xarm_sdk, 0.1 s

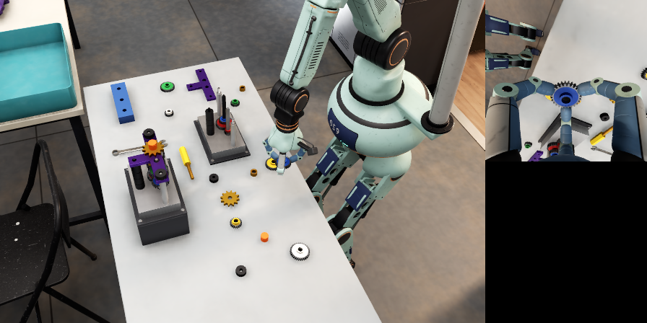R 333 78 80, 0 0 -100, 98 -19 0, 37, tips 0 -27 132, 23 13 131, -22 13 132. Base. Camera 899 843 1147, -33 -58 -75, -87 49 1
arm.set_servo_cartesian([332.7, 77.9, 80.4, 179.8, -0.3, 79.2])
arm.set_gripper_position(219)
arm.move_thumb(0.0, -26.7, 131.6)
arm.move_index(22.8, 13.3, 131.4)
arm.move_middle(-22.4, 12.9, 131.7)
base.move(0.0, 0.0, 0.0)

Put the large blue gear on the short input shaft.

arm.set_servo_cartesian([344.2, 37.0, 113.5, 180.0, 0.0, 79.2])
arm.set_gripper_position(129)
arm.move_thumb(0.0, -21.5, 129.5)
arm.move_index(16.0, 9.6, 128.4)
arm.move_middle(-15.3, 9.0, 128.4)
base.move(-0.1, 0.0, 0.0)
